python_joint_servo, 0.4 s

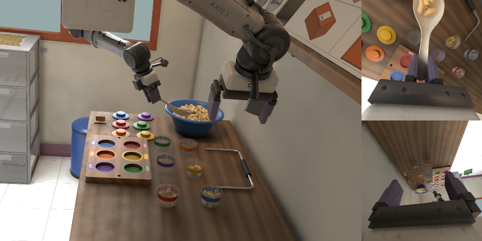R joints 46 113 -70 123 113 -60 -84, 255 -506 472, 2 31 -95, -100 7 0, 94. L joints -16 47 -44 134 -4 -73 82, 241 215 221, 44 -3 -90, 31 -93 18, 18. Torso joints 629. Base. Camera -78 -1245 775, 26 88 -39, 96 -23 13
right.servo_j([0.803, 1.981, -1.219, 2.145, 1.969, -1.052, -1.459])
right.gripper.move(0.094)
left.servo_j([-0.279, 0.812, -0.776, 2.336, -0.072, -1.278, 1.439])
left.gripper.move(0.018)
torso.move(0.629)
base.move(0.000, 0.000, 0.000)

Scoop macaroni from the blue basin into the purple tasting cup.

left.servo_j([-0.303, 0.657, -0.881, 2.330, -0.146, -1.330, 1.422])
left.gripper.move(0.000)
